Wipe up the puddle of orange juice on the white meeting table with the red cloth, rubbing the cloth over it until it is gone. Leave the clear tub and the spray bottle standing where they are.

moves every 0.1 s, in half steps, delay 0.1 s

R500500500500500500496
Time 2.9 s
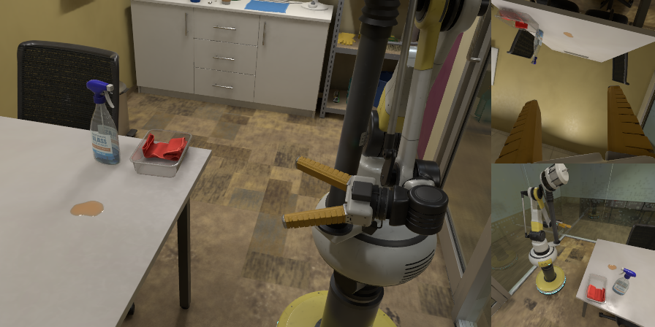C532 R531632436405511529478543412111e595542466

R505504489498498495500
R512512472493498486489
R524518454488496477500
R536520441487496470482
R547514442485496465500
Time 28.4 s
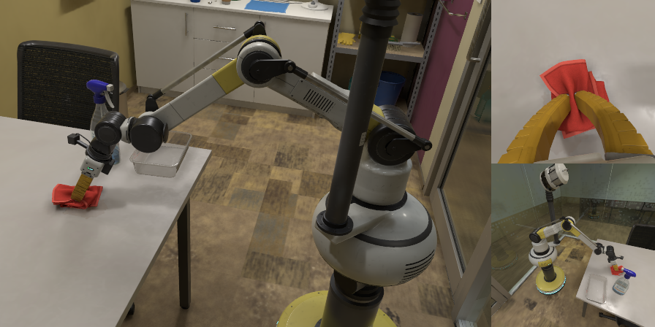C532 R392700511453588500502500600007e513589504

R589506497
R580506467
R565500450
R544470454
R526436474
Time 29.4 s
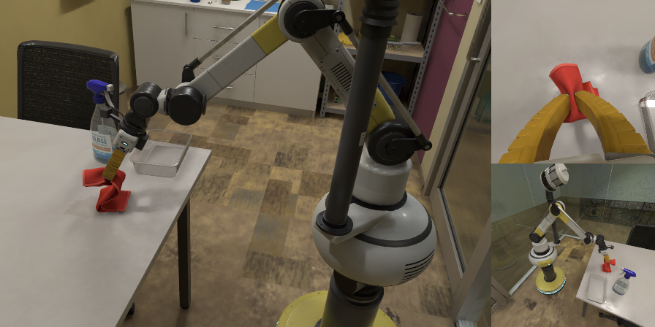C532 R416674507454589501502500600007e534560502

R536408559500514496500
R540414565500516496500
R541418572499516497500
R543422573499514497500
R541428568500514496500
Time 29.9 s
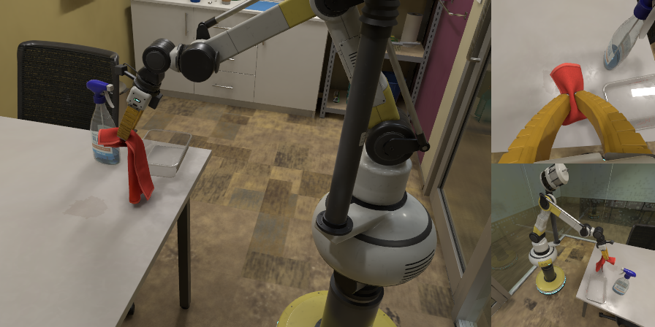C532 R426651523458590505514501599007e550549505

R534440554502512496500
R524456541501510498500
R512476523
hold
hold
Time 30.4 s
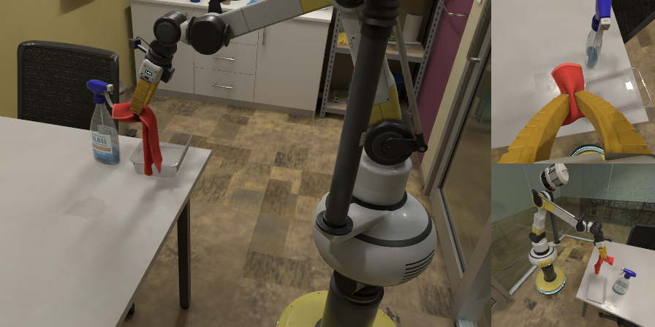C532 R432639534460591508521501598007e559544507

hold
R502500501
hold
R500500500
hold
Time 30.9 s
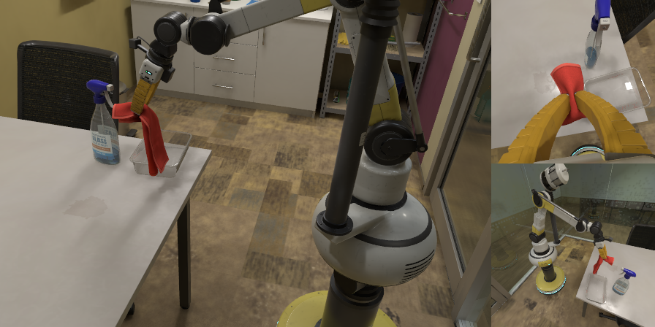C532 R432639534460591508521500598007e560544507

hold
hold
hold
hold
hold
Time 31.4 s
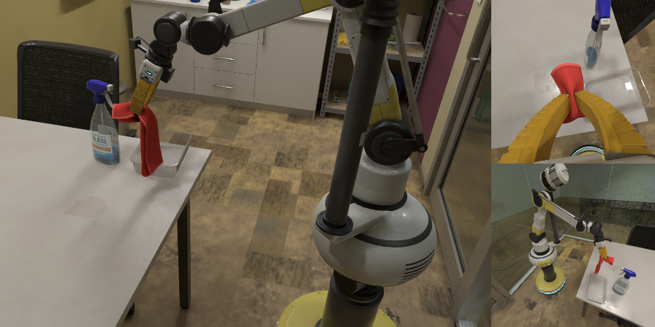C532 R432639534460591508521500598007e560544507

hold
hold
R502500505
R515496526
R527494553
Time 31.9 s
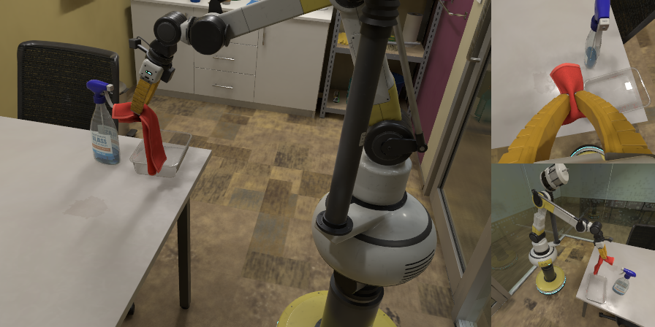C532 R433639535460591508521500598007e560544507

R539492577
R539492593
R526492602500496500500
R509498606502492501500
R489512606502488501500
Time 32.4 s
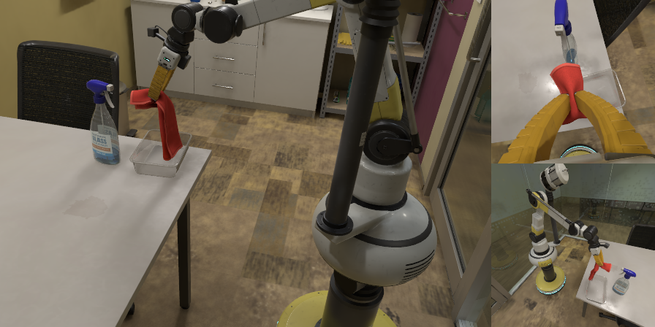C532 R441637557459591507519501598007e563543512

R478526597502486501500
R479554569502490501500
R486580542
R497592518
R502596505501500498500
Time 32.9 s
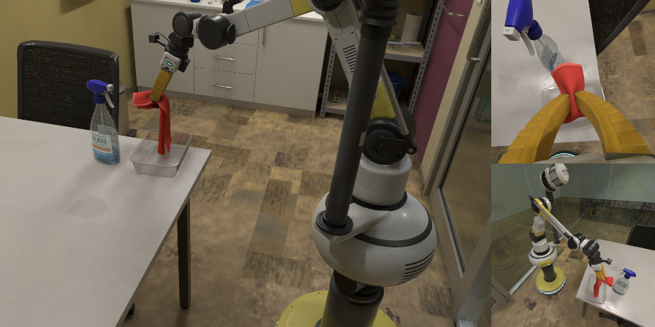C532 R436651576458591504511500599007e553551523

R507596499
R511596496
R514594497
R516592498
R516588498
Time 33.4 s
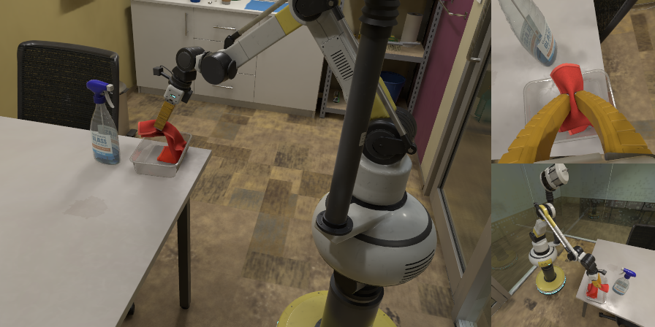C532 R439676576458591505511500599007e544558528

R516586498
R514574497
R512556498
R507530499
R502510501
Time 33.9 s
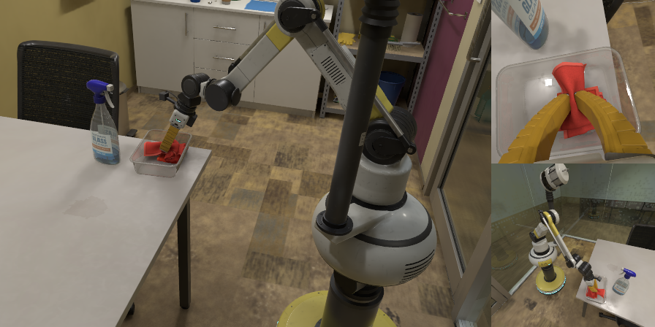C532 R442695575459591505511500599007e537567533

hold
R500500500500500500500
hold
R500500500500500500540
R500500500500500500540
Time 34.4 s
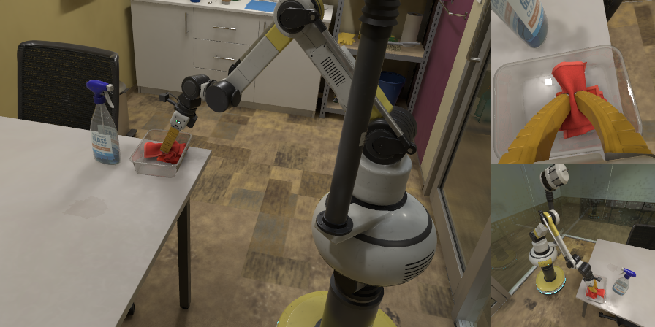C532 R442695575459591505511500599007e536568534

R500500500500500500540
R500500500500500500540
R500500500500500500540
R500500500500500500529
hold
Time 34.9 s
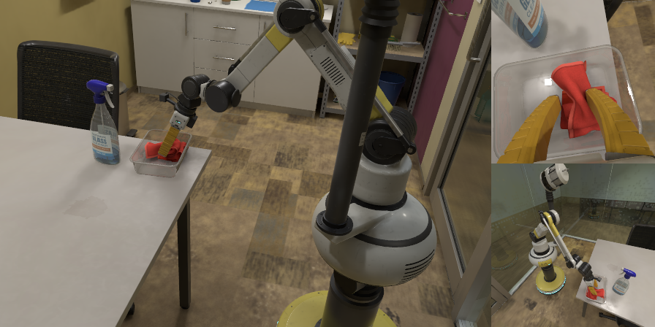C532 R442695575459591505511500599048e536568534

hold
R504490500
R515466500
R527444498
R532434496
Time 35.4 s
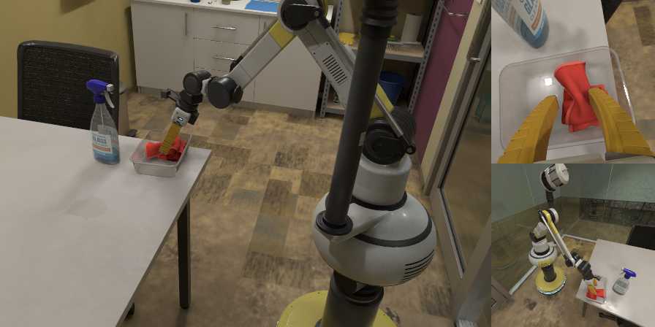C532 R444692575459591505511500599056e538565533

R532428496500500500517
R535420495
R539414495500500500540
R542408494500500500540
R539414495500500500540
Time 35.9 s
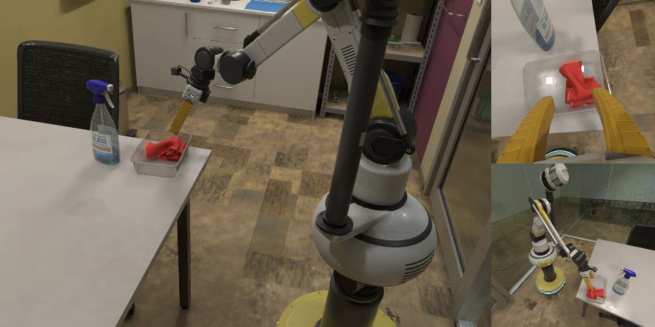C532 R454670574459591505511500599081e553552526

R532432496499500502517
R520454498
R509480499
hold
hold
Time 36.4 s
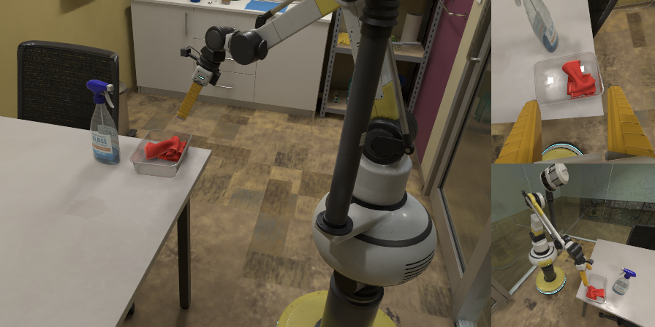C532 R460657574459591504511500599111e565544520

R500500500
hold
hold
hold
hold
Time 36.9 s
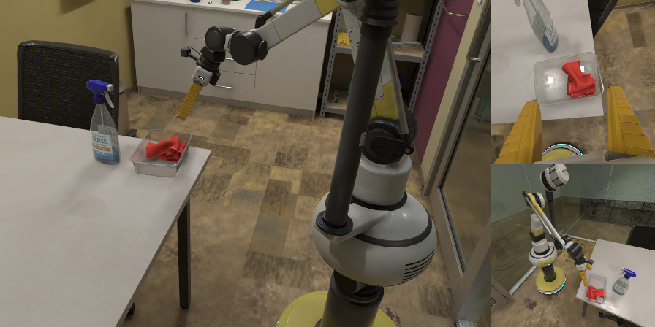C532 R460657574458591504511500599111e565544520

hold
hold
hold
hold
hold
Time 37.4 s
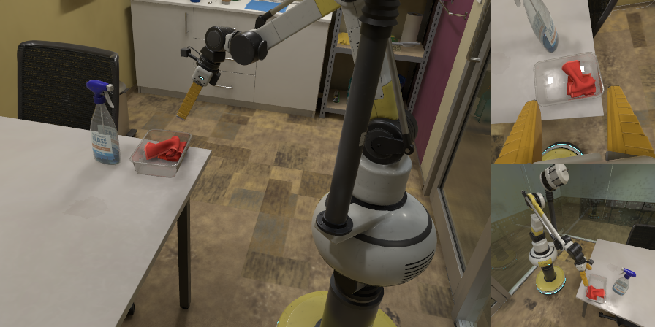C532 R460657574458591504511500599111e565544520

hold
hold
hold
hold
hold
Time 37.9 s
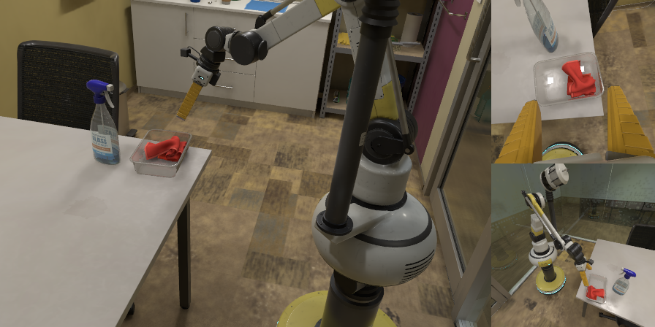C532 R460657574458591504511500599111e565544520

done
